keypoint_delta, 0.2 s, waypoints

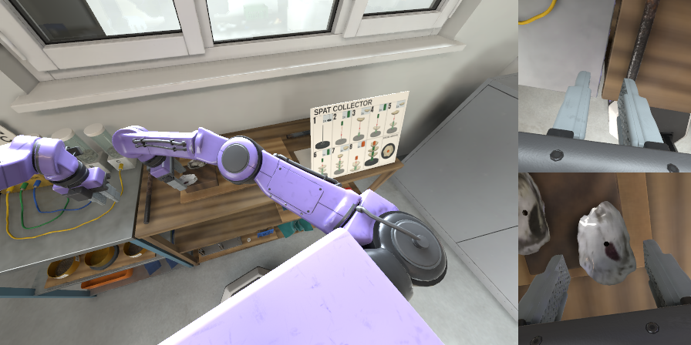R -290 535 362, 25 97 7, 28 0 -96, 72. L -469 485 253, -2 100 4, 96 1 28, 29. Camera 621, 0 81 59, 100 0 0

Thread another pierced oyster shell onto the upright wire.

R500509499500500502500501502 L500500500
